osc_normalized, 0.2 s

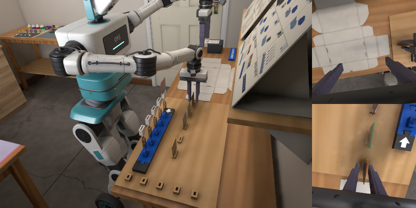R 467 118 52, 0 0 -100, -100 -4 0, 26. L 466 362 284, 0 0 -100, 0 -100 0, 128. Base. Camera 692 -838 700, -35 75 -56, 93 37 -8

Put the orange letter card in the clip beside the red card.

[0.001, 0.000, -0.002, 0.000, 0.000, 0.000, 1.00, 0.000, 0.000, 0.000, 0.000, 0.000, 0.000, -1.00, 0.000, 0.000, 0.000]
